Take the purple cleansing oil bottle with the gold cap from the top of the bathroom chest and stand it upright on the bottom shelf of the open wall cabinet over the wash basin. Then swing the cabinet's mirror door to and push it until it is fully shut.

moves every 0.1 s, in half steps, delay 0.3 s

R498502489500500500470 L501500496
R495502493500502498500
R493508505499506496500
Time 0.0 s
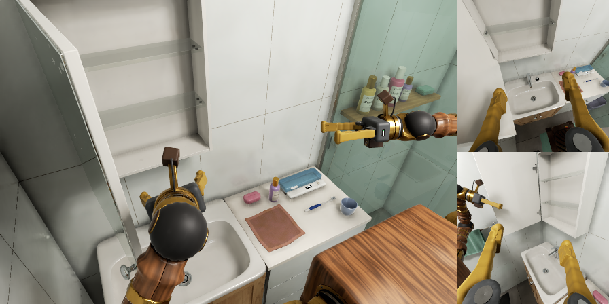C538 R561605403400507498501536593100e694607398 L473606356479550584592483534100e461635264

R488522528498512487500
R483536554498518479500
R481550584497524473500
R481564606494530466500
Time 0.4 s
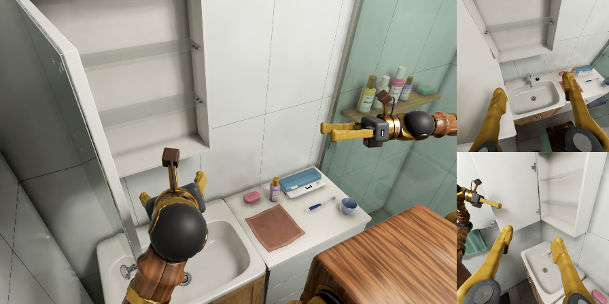C538 R561605404400508499502536593070e693607398 L473606356479550584592483534100e461636264

R484570621493534464500
R489574628493536462500
R495576631493536462500
R500578633494534460500
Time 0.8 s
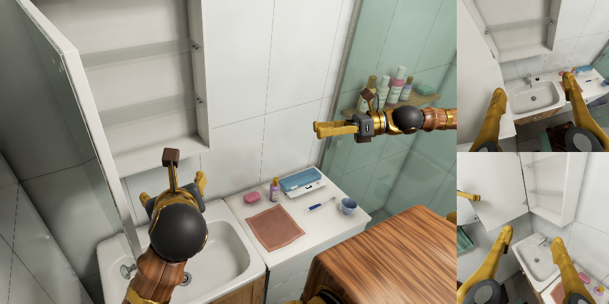C538 R558613418403523511519537591070e690604400 L473606356479550584592483534100e461636264

R502578633494534460500
R506578634494534460500e404492552
R507578632496532460500
R509578632496532460500
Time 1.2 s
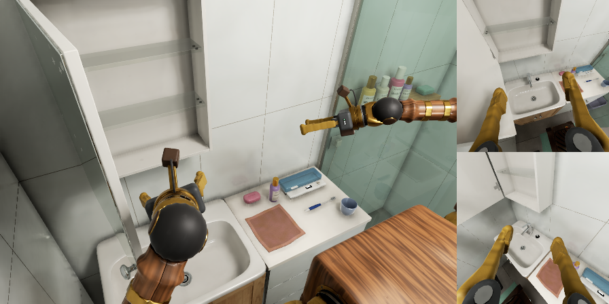C538 R556625439413542527543534584070e681599402 L473606356479550584592483534100e461636264

R511578631496532460500
R513576631496532460500
R513576631496532460500
R513574629496532460500
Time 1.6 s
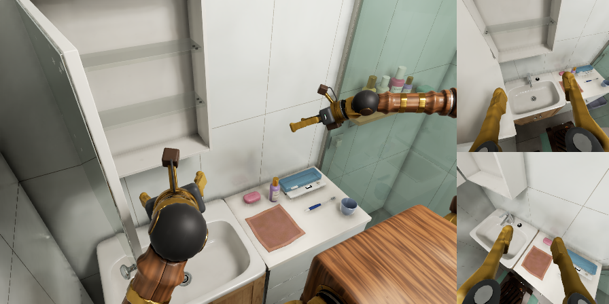C538 R557637460430560539562525574070e670597407 L473606356479550584592483534100e461636264

R513570619495530464500
R512562602496528469500
R511550578497522475500
R510536553500516482500
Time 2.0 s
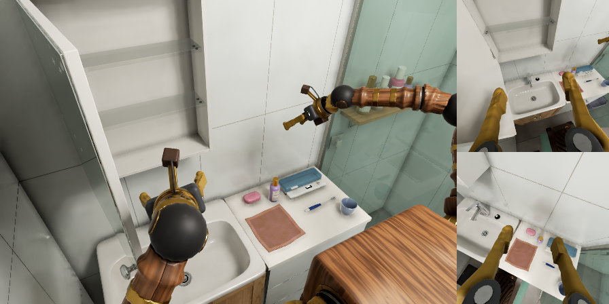C538 R558649481451574546577512562070e655597413 L473606356479550584592483534100e461636264

R508520530500510488500
hold
R506502503
hold
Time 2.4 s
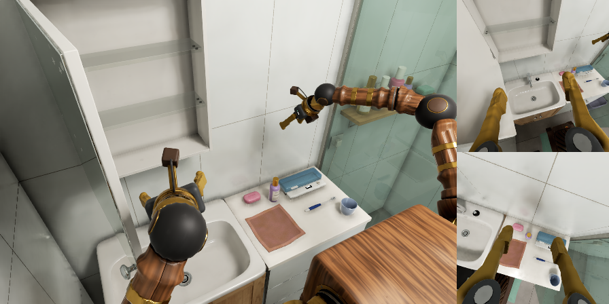C538 R559657494467581549585502553070e641601417 L473606356479550584592483534100e461636264

hold
hold
hold
hold
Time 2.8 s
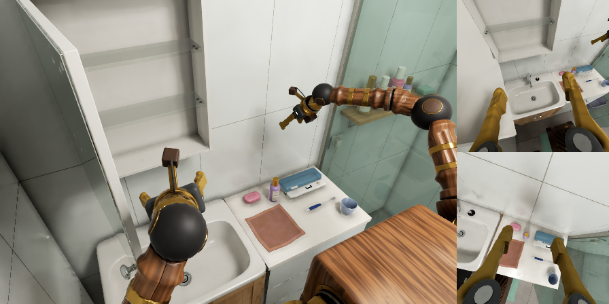C538 R560658496470581550586500551070e638602418 L473606356479550584592483534100e461636264

R504496493
hold
hold
hold
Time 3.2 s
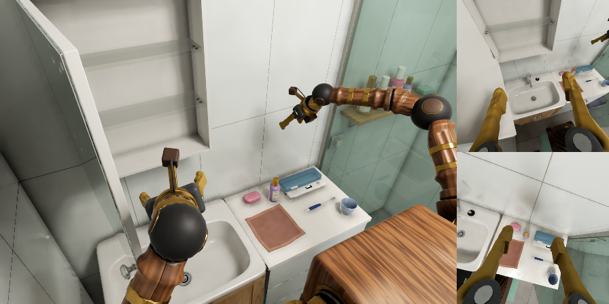C538 R560658496470581550586500551070e638602418 L473606356479550584592483534100e461636264

hold
R503502494e469544520 L503502496
R503510494e469550520 L503510496e497502514
R505522495e469562520 L503522496e497514514
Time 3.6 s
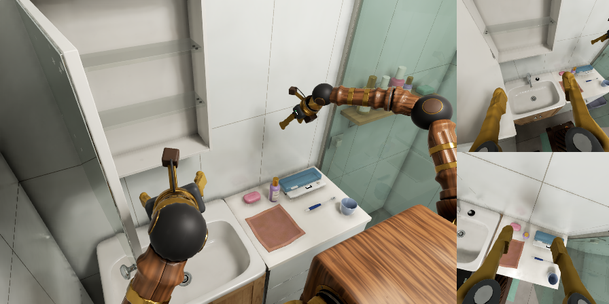C538 R560658496470581550586500551070e638602417 L473606356479550584592483534100e461636264

R505534495e466570516 L503534496e497524514
R505546495e466580516 L503546496e497536514
R503556494e464586515 L503554494e496546511
R503566494e466590518 L503564494e496552509
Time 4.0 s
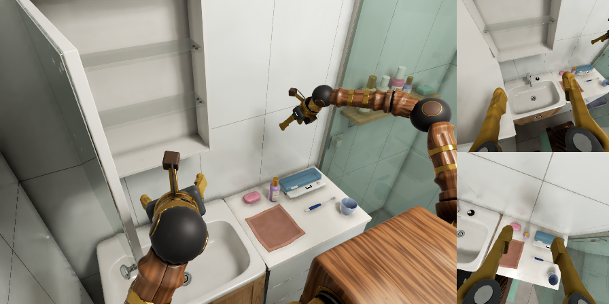C538 R560660496470581550586500551070e639604418 L473608356479550584592483534100e461637264

R503564494e466590518 L503562496e496552509
R503560494e466588518 L503560496e496548509
R503554494e466586516 L503554496e496544511
R503552494e466586516 L503552496e498542512
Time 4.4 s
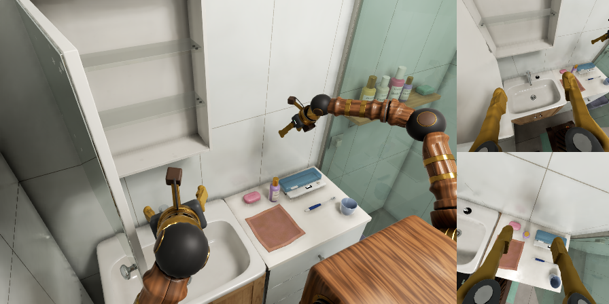C538 R560669496470581550586500551070e639612418 L473617356479550584592483534100e461645264

R503554494e466586516 L503552496e496544511
R501552494e466586516 L503550496e496542511
R501552494e466584516 L503550496e496542511
R503550494e469582514 L503550496e496542511
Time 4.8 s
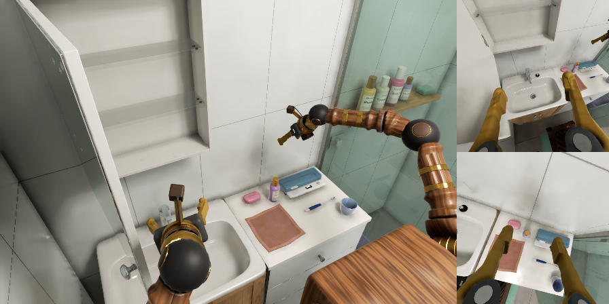C538 R560678496470581550586500551070e639621418 L473626356479550584592482534100e461655264

R503550494e469582514 L503550494e496542511
R503548494e469582514 L503548496e495540513
R503548494e469582514 L503548496e497540514
R503550494e469584514 L503548496e497540514
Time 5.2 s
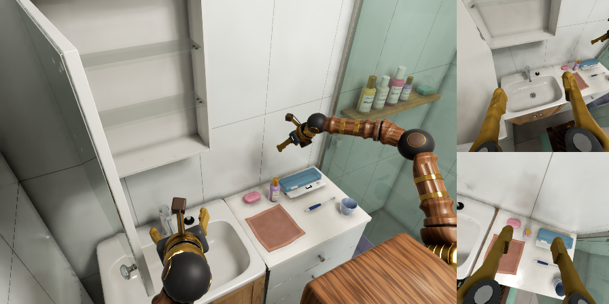C538 R560686496470581550586500551070e638629418 L473634356479550584592482534100e461663264

R503554494e469586514 L503552496e498544512
R503554494e469586514 L503554496e498546512
R503556494e469586514 L503556496e496548511
R503554494e469586514 L503554496e496546511
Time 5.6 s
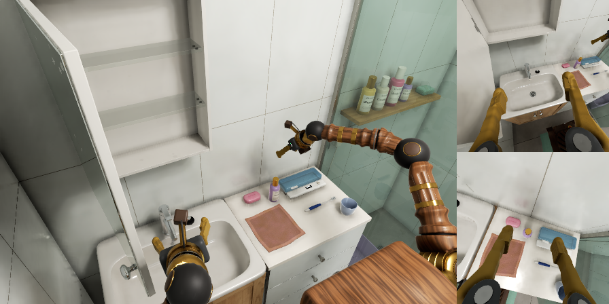C538 R560694496470581550586500551070e638637418 L473642356479550584592482534100e461671264

R503554494e469586514 L503554496e496546511
R503554494e471588515 L503554496e498546512
R503554494e471588515 L501554496e498548512
R503558494e471588515 L501556496e496548511
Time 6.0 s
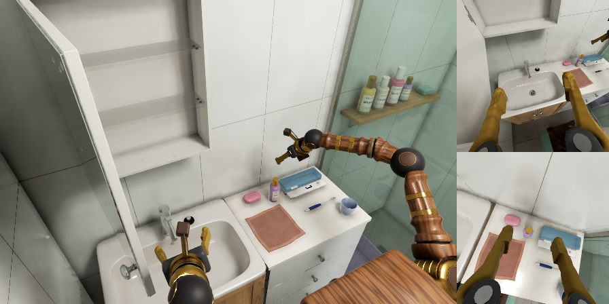C538 R560702496470581550586500551070e638646418 L473650356479550584592482534100e461680264

R503556494e471586515 L501554496e496546511
R503554496e471584515 L503554496e498546512
R503550496e471582515 L503550496e498544512
R503552496e471582515 L503552496e498544510
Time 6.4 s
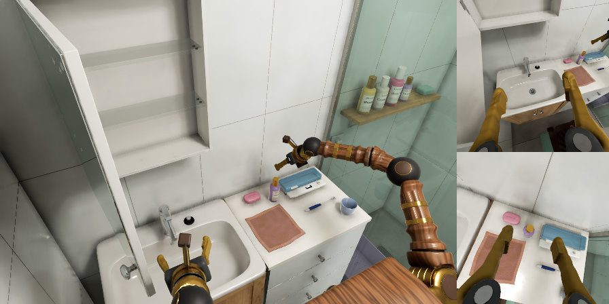C538 R560712496470581550586500551070e638655418 L473660356479550584592482534100e461688264

R501550494e471580513 L503550496e498542512
R501548494e471580513 L503546496e498540512
R503540494e471578511 L503540496e497534516
R503530494e471568511 L503530496e497526516
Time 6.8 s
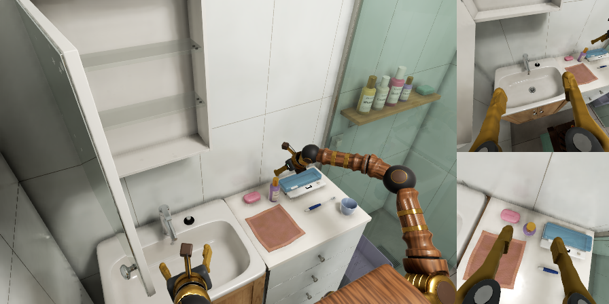C538 R560719496470581550586500551070e638664419 L473667356479550584592482534100e461697264

Re471554511
hold
hold
hold
